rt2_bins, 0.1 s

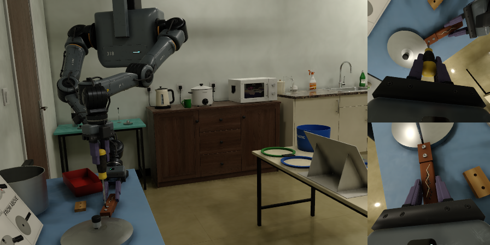R 525 75 35, 69 17 -71, 23 -97 0, 34. L 626 97 215, 0 0 -100, -89 46 0, 29. Base. Camera 1608 592 513, -96 -20 -17, -20 98 -4

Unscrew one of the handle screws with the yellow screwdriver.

0 128 128 128 128 128 128 255 128 128 128 128 129 82 255 128 128 128
